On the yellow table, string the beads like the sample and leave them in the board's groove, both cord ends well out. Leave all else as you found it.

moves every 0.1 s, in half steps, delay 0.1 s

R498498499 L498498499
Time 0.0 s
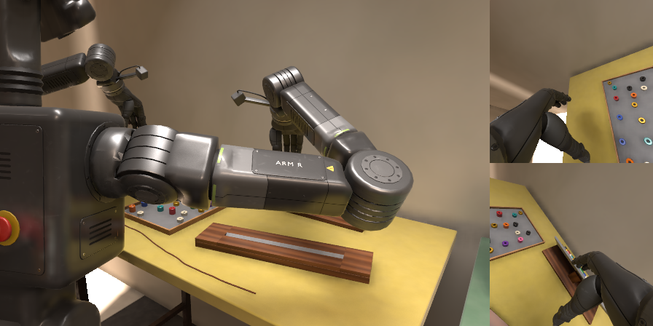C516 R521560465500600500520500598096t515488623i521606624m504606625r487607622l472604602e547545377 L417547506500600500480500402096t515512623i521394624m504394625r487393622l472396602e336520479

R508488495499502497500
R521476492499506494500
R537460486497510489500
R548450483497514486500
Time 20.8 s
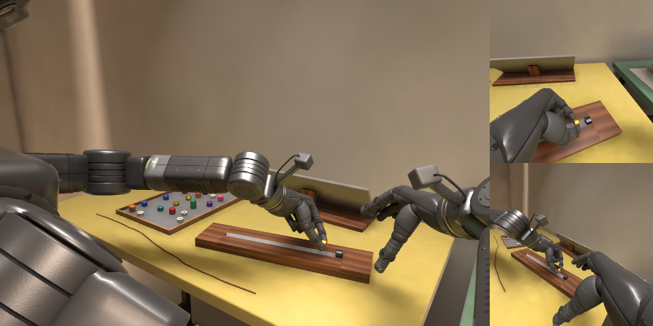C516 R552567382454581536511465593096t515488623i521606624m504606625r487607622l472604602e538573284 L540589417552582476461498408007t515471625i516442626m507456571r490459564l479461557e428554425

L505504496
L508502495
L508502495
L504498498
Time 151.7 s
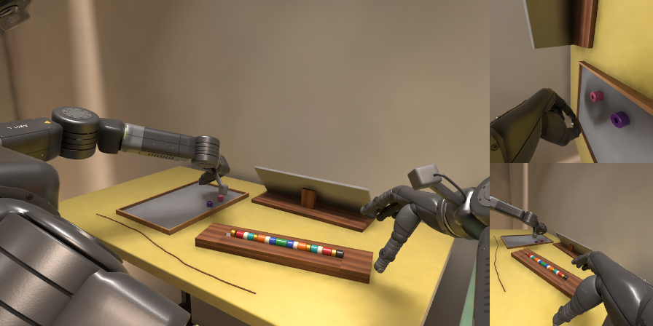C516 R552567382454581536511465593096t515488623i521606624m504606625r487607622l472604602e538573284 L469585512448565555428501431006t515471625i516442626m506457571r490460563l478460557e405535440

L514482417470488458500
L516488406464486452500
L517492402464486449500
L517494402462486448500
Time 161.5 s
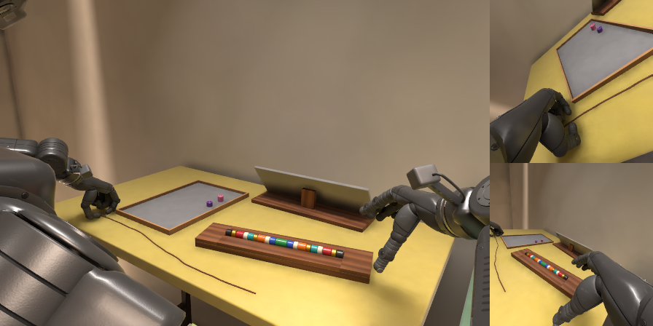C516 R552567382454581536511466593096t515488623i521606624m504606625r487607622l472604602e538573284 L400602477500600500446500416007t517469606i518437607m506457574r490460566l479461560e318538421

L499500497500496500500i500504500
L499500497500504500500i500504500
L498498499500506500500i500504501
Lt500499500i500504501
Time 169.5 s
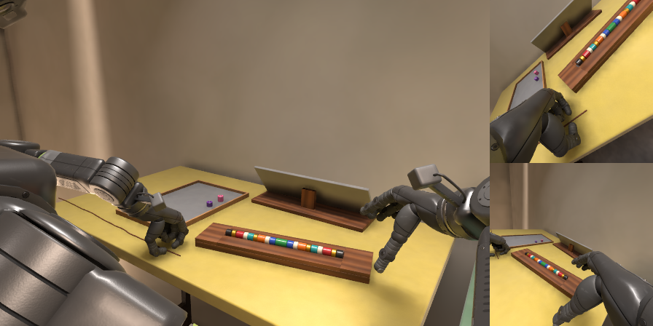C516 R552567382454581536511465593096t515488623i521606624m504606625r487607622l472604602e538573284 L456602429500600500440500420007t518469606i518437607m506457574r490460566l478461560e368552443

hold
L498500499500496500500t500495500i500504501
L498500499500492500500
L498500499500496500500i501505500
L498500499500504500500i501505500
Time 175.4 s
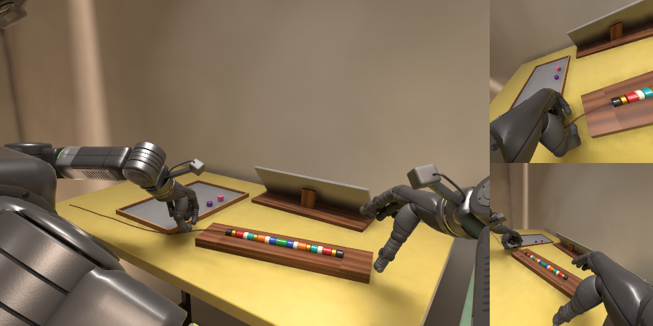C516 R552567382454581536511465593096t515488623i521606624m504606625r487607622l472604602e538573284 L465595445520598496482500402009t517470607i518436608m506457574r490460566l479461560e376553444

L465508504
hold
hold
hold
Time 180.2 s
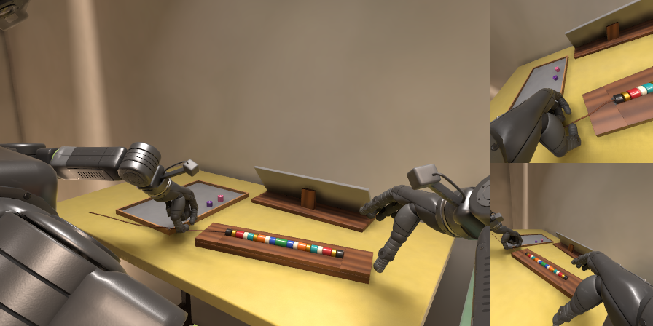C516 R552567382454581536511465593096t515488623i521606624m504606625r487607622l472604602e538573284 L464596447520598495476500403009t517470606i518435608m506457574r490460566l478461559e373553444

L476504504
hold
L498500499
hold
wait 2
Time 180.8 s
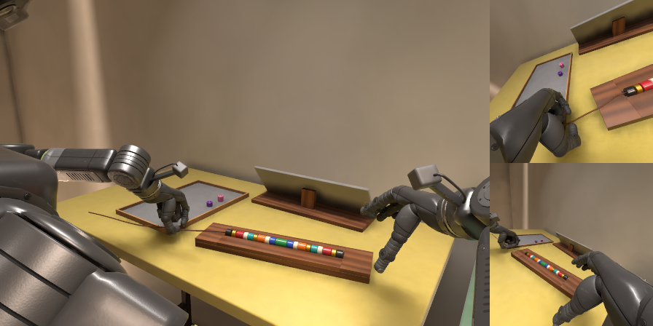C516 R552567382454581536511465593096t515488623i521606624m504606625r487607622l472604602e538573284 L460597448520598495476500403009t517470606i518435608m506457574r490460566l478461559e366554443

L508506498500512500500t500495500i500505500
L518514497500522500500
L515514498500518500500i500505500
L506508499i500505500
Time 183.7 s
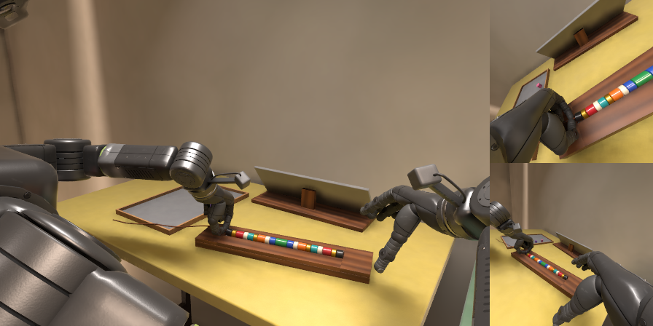C516 R552567382454581536511465593096t515488623i521606624m504606625r487607622l472604602e538573284 L486596441500600500465500406000t518462606i519449608m507456566r490458559l478459554e400550441

L497498501500492500500t500502500i500496499m500500502r500500502l500500502
L498498499500498500500t500507501i499489500m500501507r501502504
L498498499500504500500t500509502i498488500m500501507r501503504l501502504
L496496500500506500500r500501503
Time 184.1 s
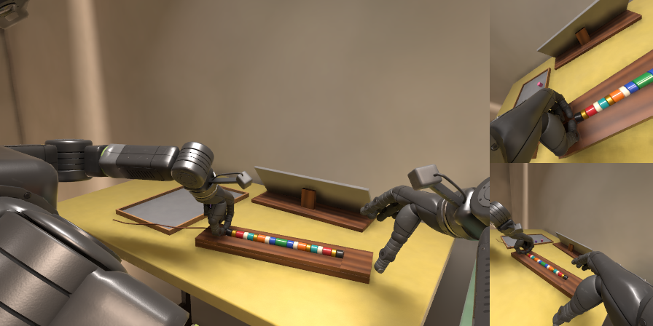C516 R552567382454581536511465593096t515488623i521606624m504606625r487607622l472604602e538573284 L486596441500600500467500406002t518466606i519441608m507456571r490460562l478459556e401550440

L494494501t500503499l500501503
L488490504498502496500t500501499r500499501l500500502
L476488508498502492500r500499501
L453490518493504484500r500499501
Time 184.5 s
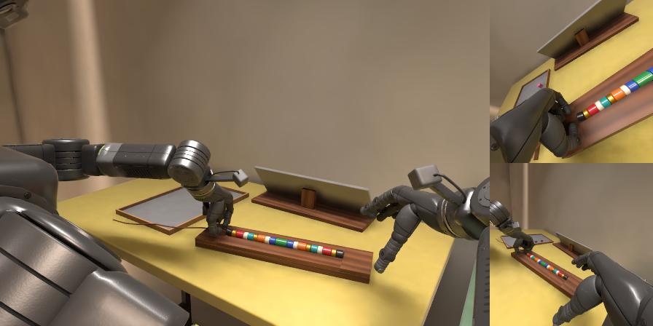C516 R552567382454581536511465593096t515488623i521606624m504606625r487607622l472604602e538573284 L485595442501600499465500406009t518471606i518436608m507457574r490460565l479461559e399550441

L432494526489508476500
L421500531490508475500
L423504529492506479500e380506503
L436508523496504488500
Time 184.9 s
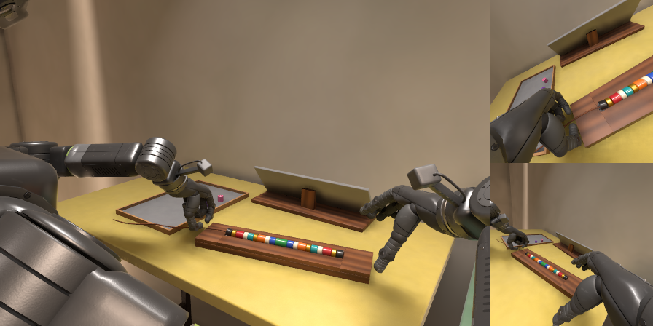C516 R552567382454581536511465593096t515488623i521606624m504606625r487607622l472604602e538573284 L472594447516599493461500408010t518471606i518436608m507457574r490460566l479461560e380553444

L450508516
L471506508
hold
L497498501
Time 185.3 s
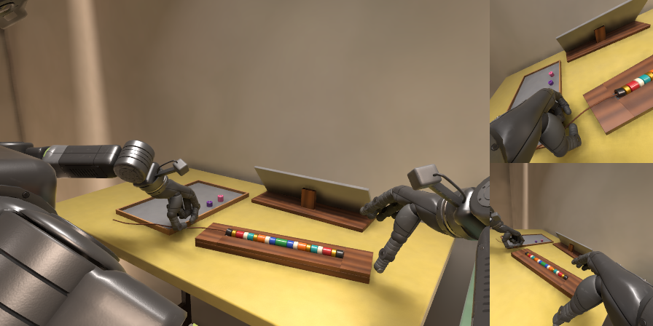C516 R552567382454581536511465593096t515488623i521606624m504606625r487607622l472604602e538573284 L464596449519598492459500409010t518471606i518436608m507457574r490460566l479461560e366553443

hold
hold
L510502499498488499500t500495500i501505500
L519506500498480499500
L517512499500484500500i501505500
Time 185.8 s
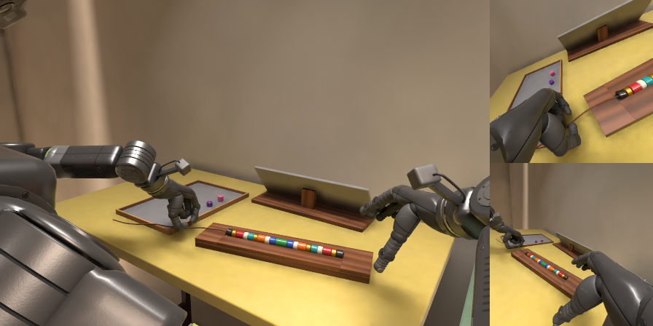C516 R552567382454581536511465593096t515488623i521606624m504606625r487607622l472604602e538573284 L465596450520598492464500407006t518468606i518438608m507457574r490460566l479461560e367553443

L507514500t500498500i500505500
L498510499500498500500i500505500
Lt500498500i500505500
Lt500497500i501505500
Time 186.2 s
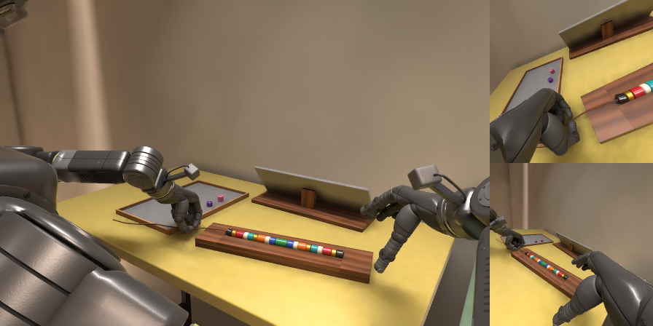C516 R552567382454581536511465593096t515488623i521606624m504606625r487607622l472604602e538573284 L467599450520598493469500405000t518465606i519444608m507457574r490460566l479461560e371555443

Lt500497500i501505500
Lt500497500i501505499
L498496499501500503500t500496499i501505498
L500488496505502515500t499495499
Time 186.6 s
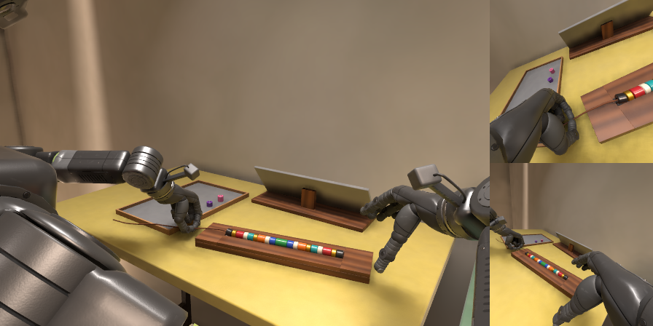C516 R552567382454581536511465593096t515488623i521606624m504606625r487607622l472604602e538573284 L467599450520598493469500405000t518462607i520449609m507457574r490460566l479461560e371555443

L505480492510506525500t500498499i500501499
L514480490511506528500t500498498i500503497m500500499l500500499
L517486487508504524500t500497498i500505497m500500497r500500497l500500497
L526490485e554484501
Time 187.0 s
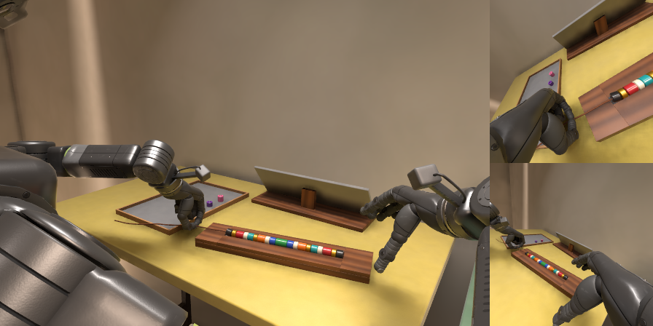C516 R552567382454581536511465593096t515488623i521606624m504606625r487607622l472604602e538573284 L468596448504600498466500406000t518462606i519449608m507457573r490460565l479461559e378552444

L531494484m500500497r500500497l501500497
L539498482502500501500t500496498m500500497r500500497l501499498
L546498479m500500497l500499498
L548498480m500500497r500499498l500499498
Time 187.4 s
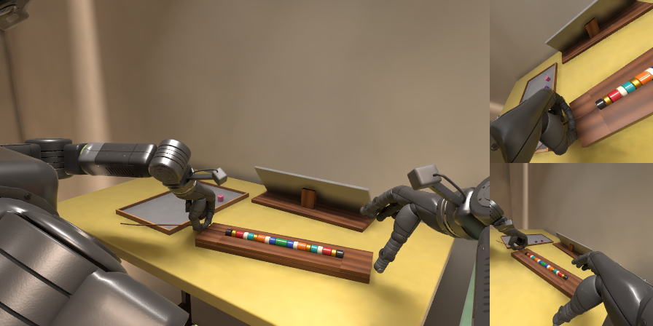C516 R552567382454581536511465593096t515488623i521606624m504606625r487607622l472604602e538573284 L475595445500600500465500406000t518462607i519449608m507456569r490460561l479460555e388551443

L545500481
L536498485r499499499
L527498486
L514498492
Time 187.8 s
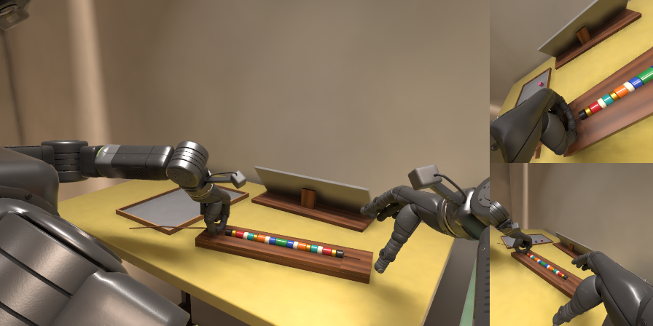C516 R552567382454581536511465593096t515488623i521606624m504606625r487607622l472604602e538573284 L484596442500600500465500406000t518462607i519449608m507456567r490459560l479460554e398551441

hold
hold
hold
hold
hold
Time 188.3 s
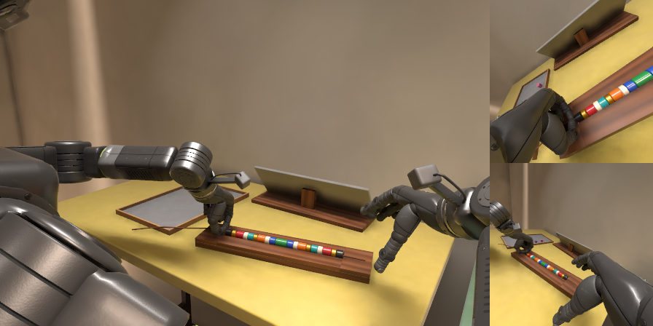C516 R552567382454581536511465593096t515488623i521606624m504606625r487607622l472604602e538573284 L486596441500600500465500406000t518462607i519449608m507456567r490459560l479460554e400551441

Rm500499500
Ri498500500m500485500r500492501l500499501
Ri496500500m500453485r500462496l502480507
Ri495500500m501446465r502438471l505448498
Rm502461454r502449450l507439471
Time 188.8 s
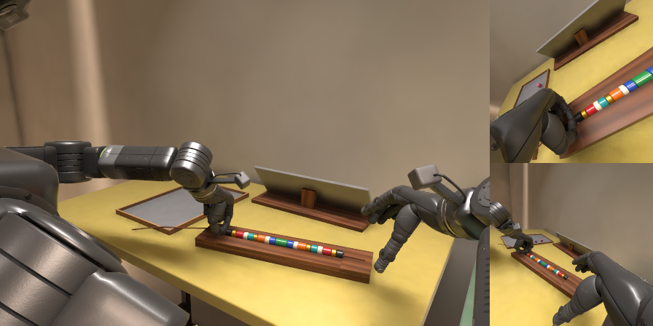C516 R552567382454581536511465593091t515488623i519606624m504583623r487591623l472598605e538573284 L486596441500600500465500406000t518462607i519449608m507456567r490459560l479460554e400552441

Ri498500500m502484466r503477453l505462452
Rl502489465
Rl500501484
Rr500500498
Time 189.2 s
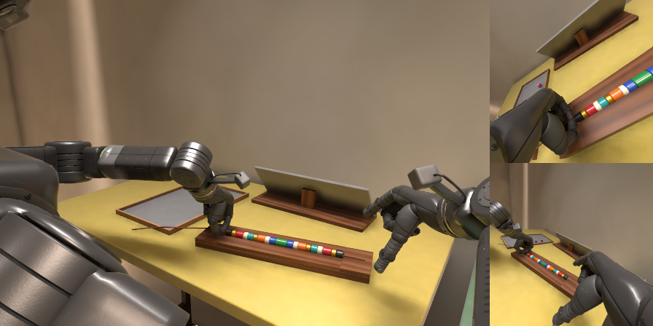C516 R552567382454581536511465593072t515488623i515605624m506544576r490540569l479538565e538573284 L486596441500600500465500406000t518462607i519449608m507456567r490459560l479460554e400552441

R497500505498502499500t500505501i500495501r500500499l500500497 L497498501500498500500t499499500i500501499
R497502512493504496500t500511502i500489502 L497498501500494500500t498510506i498488505m499500502r500500502l500500502
R497506519491508492500t500512501i500488501 Lt496521508i496472508m499500505l500501504
R497508524490508489500t500511499i500487494 L498498499500502500500t497526508i496469507r501503504
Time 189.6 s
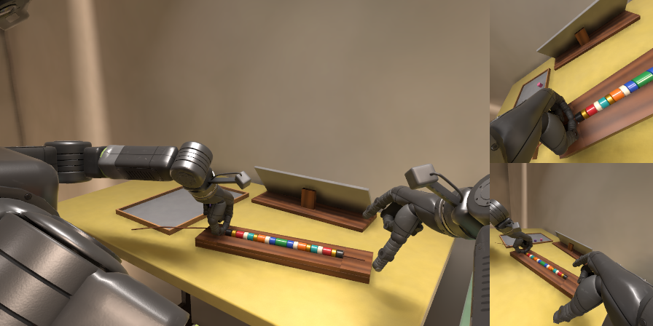C516 R552568383455582535512467594063t515493624i515599625m506543575r490540567l478539560e538573285 L485596441500600500467500406000t517464608i519447609m507456567r490459560l478460554e401552440

R497512527488510490500t500510493i500489489 L497504498500506500500t498523504i497472504m500499503r500502504
R497512531486510489500t500511487i501489483 L496508500t499520501i498478501m500500503r500501503l500500502
R498514534487512487500t501510484i501490488 L494506501t499516500i499485500
R498516537485512486500t501510488i501489494 L493496500t500513500i500490500r500499501l501500501
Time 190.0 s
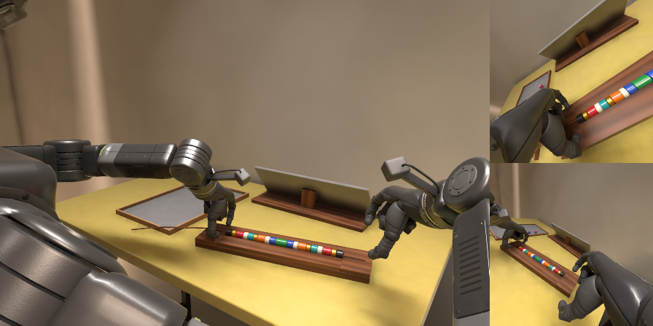C516 R553570388463588530516474595038t516509618i516581614m506543575r490540566l478539560e539571288 L486594441501600501465501406037t514487614i515415615m506456573r490461565l478461558e400551441

R498516537484514485500t501512494i501490499 L483480497i501503501r500499501e492484505
R497516538482514484500t500510498i501489500 L473462495500500500500t501505501i501509501
R496516540483514482500t501510500i501495500 L458444495t501495501
R496518540483514482500i501496500 L445438494t501492501
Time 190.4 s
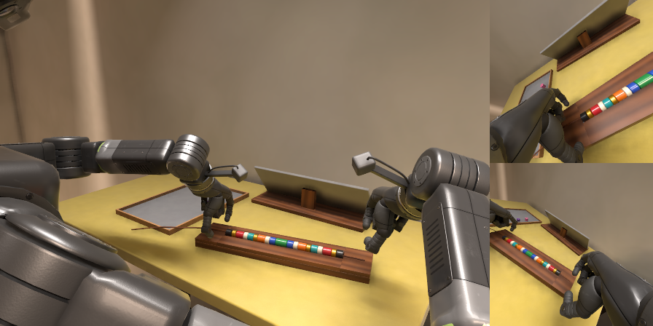C516 R553575395475594523523483596017t517523606i517567608m506543575r490540566l478539560e541569295 L483591441500600500465500406051t514500614i515411616m506457574r490460566l479460559e399548442

R496520540484514485500t500505500i500498500 L435436495t501493501i500502500
R497520538484514485500t499496499i500497499r500500499 L428432495
R499520535485514486500t500504497i501490496m500500498r500500497l501501498 L426432494t500498500e443466512
R498520534485512486500t501502500i500499500m500501500r499500500l501500500 L424430493e437448510
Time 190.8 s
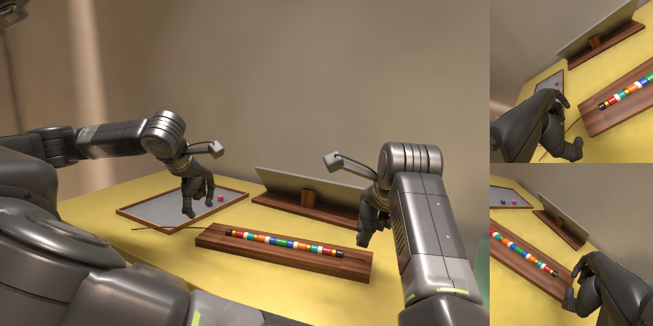C516 R554579403486598513530492595009t517529606i518563608m506543574r490540566l478539559e541568304 L472578440500600500465500406040t515492616i515416617m506457574r490460566l479460559e389544444

R498520529487510487500t501505499i501496499m500500499r500500499l501500500 L424432493e435440506
R498522525490508489500t500500501i499505502m500500501r500500501l500500501 L426434494e433434501
R497522519492508490500t500499501 L436442493e440444498
R498524515493506493500r500500501 L448450493e448456496
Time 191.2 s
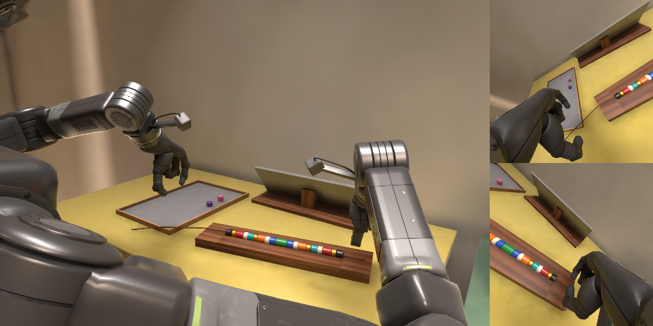C516 R554584409495600505537497593004t518533605i519559606m507543574r490540565l479539559e540567312 L457565439500600500465500406039t515490616i515416617m506457574r490460566l479460559e376533445

R500524512494506494500 L463466495e465470495
R500520507 L481482497
R498520503498502499500 L494494499
R499518502
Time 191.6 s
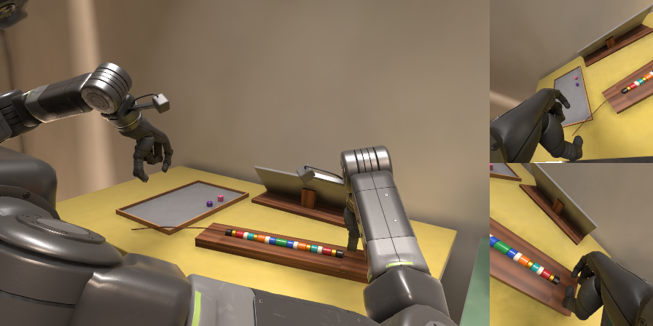C516 R554588411499600501540499592007t518531606i518563608m507543574r490540566l479539559e538568316 L449558438500600500465500406039t515490616i515416617m506457574r490460566l479460559e369526444

R499516502498500499500
R498514499
R498510499
hold
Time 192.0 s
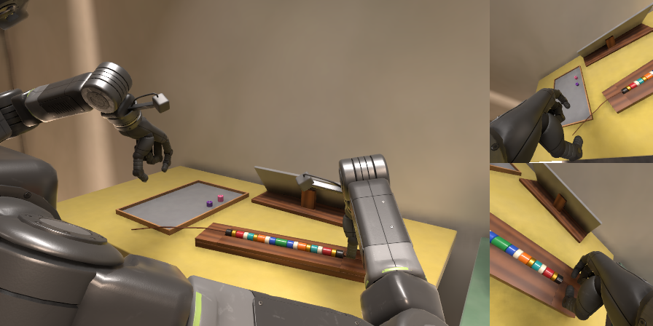C516 R554593412500600500540500592007t518531606i518563608m507543574r490540566l479539559e538570316 L449558438500600500465500406039t515490616i515416617m506457574r490460566l479460559e369526444

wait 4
R499498497
hold
hold
R499506497
R499512497
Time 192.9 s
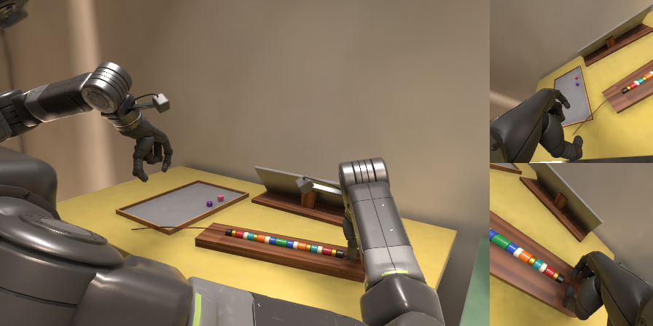C516 R554593412500600500540500592007t518531606i518563608m507543574r490540566l479539559e538570315 L449558438500600500465500406039t515490616i515416617m506457574r490460566l479460559e369526444

R499514497
R498508499
hold
R498500499
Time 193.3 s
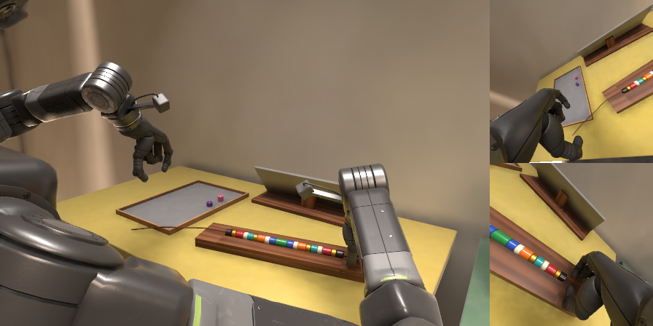C516 R554596412500600500540500592007t518531606i518563607m507543574r490540566l479539559e537571315 L449558438500600500465500406039t515490616i515416617m506457574r490460566l479460559e369526444

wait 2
R498500499500496500500t500505500i501496501
R498500499500494500500
R498500499500498500500i500495500
R499500497500504500500i500495500
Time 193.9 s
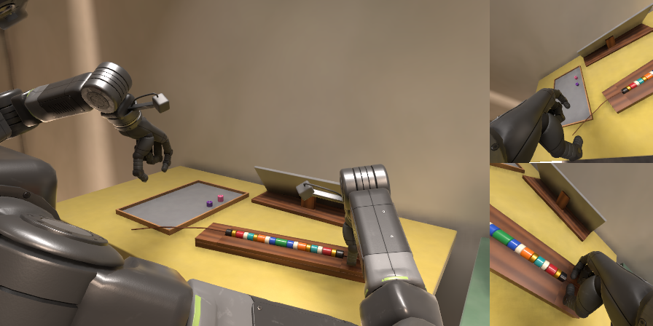C516 R554596412500600500538500592001t518535606i519560608m507543574r490540566l479539559e537571315 L449558438500600500465500406039t515490616i515416617m506457574r490460566l479460559e369526444

R499500497500506500500t500501500i500495500
Rt500501500i501495500
Rt500502500i501496500
Rt500503500i500496500
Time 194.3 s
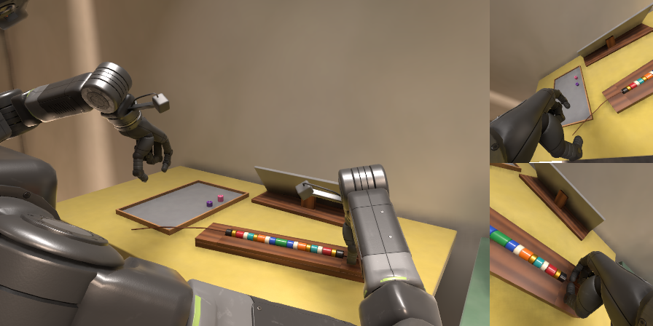C516 R554596412500600500541500591000t518537606i519554607m507543574r490540566l479539559e537571315 L449558438500600500465500406039t515490616i515416617m506457574r490460566l479460559e369526444

Rt500504500i500496500
Rt500504500i500496500
R505498496t500505500i501496499
R514498490500504500500t500502499i500498499
R526498481500510500500t501504497i501496497m500500498r500500498l500500499
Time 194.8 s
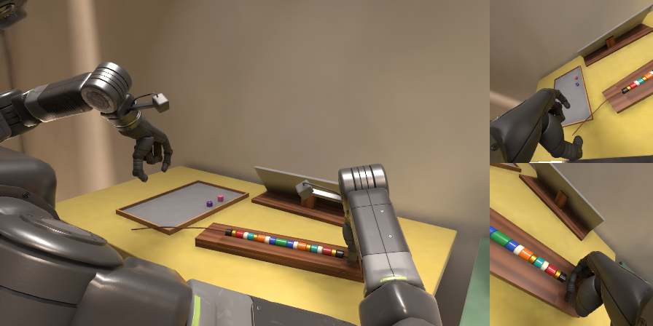C516 R554596412500600500541500591000t517539608i519551609m507543574r490540566l479539559e537571315 L449558438500600500465500406039t515490616i515416617m506457574r490460566l479460559e369526444

R533498474500514500500m500500497r500500497l500500497
R539496468500518500500m500500497r500500497
R540494463500520500500m500500497r500500497l501500497
R540496459500518500500m500500497r500500497
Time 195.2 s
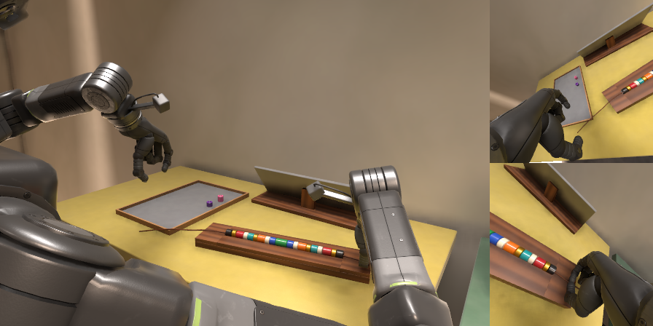C516 R561596407500600500548500588000t518539607i519551608m507543571r490540563l479539557e538571311 L449558438500600500465500406039t515490616i515416617m506457574r490460566l479460559e369526444

R537498460500512500500m500500497l500501498
R534500457m500500497r500501498
R530500460501502498500m500501498l500501499
R523500463
